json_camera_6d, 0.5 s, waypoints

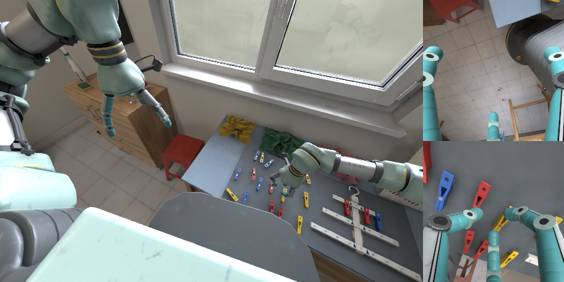R 316 205 634, 1 65 76, 88 36 -31, 35, tips 0 -26 147, 22 13 147, -22 13 147. L -199 -67 398, 0 65 76, 96 21 -18, 142, tips 0 82 147, 71 -41 147, -71 -41 147. Base. Camera 679, 0 -65 -76
{"right": {"position": [0.316, 0.205, 0.634], "rotation": [0.473, -0.674, 0.567, 0.881, 0.356, -0.312], "gripper": 0.035, "thumb": [0.000, -0.026, 0.147], "index": [0.022, 0.013, 0.147], "middle": [-0.022, 0.013, 0.147]}, "left": {"position": [-0.199, -0.067, 0.398], "rotation": [0.280, -0.733, 0.620, 0.960, 0.213, -0.182], "gripper": 0.142, "thumb": [0.000, 0.082, 0.147], "index": [0.071, -0.041, 0.147], "middle": [-0.071, -0.041, 0.147]}, "base": [0.000, 0.000, 0.000]}

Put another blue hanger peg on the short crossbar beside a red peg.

{"right": {"position": [0.234, 0.201, 0.660], "rotation": [0.465, -0.674, 0.573, 0.884, 0.378, -0.273], "gripper": 0.035, "thumb": [0.000, -0.026, 0.147], "index": [0.023, 0.013, 0.147], "middle": [-0.023, 0.013, 0.147]}, "left": {"position": [-0.200, -0.067, 0.398], "rotation": [0.280, -0.734, 0.619, 0.960, 0.213, -0.182], "gripper": 0.142, "thumb": [0.000, 0.082, 0.147], "index": [0.071, -0.041, 0.147], "middle": [-0.071, -0.041, 0.147]}, "base": [0.000, 0.000, 0.000]}
